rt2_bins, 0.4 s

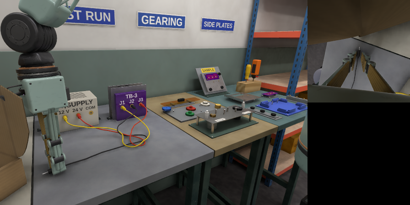R 845 -394 25, -2 8 -100, 21 -97 -9, 22. Base. Camera 841 133 355, -48 -82 -31, -86 50 1

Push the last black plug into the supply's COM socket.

0 128 128 128 128 128 128 255 128 128 128
